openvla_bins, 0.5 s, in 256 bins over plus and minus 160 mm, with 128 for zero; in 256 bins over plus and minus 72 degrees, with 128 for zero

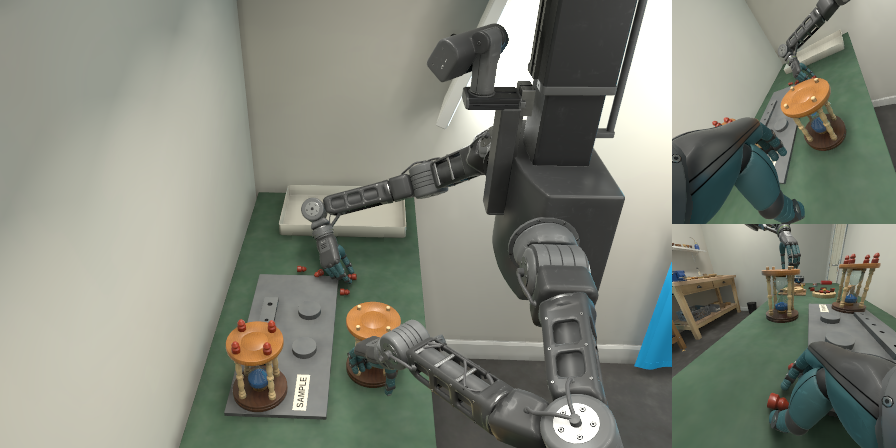R 41 154 1861, 56 73 39, -15 56 -82, 18, tips 15 24 124, 16 71 125, 6 43 74, -10 40 66. L 87 326 1321, 1 82 57, 53 48 -70, 66, tips 15 -7 124, 21 -87 126, 4 -88 125, -12 -88 122. Base. Camera 1184, -1 -83 -56

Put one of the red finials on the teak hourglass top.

129 131 129 128 127 128 49 128 128 128 128 128 128 128 128 128 128 128 128 128 128 128 128 128 128 176 128 128 128 128 128 128 128 128 128 128 128 128 128 128 128
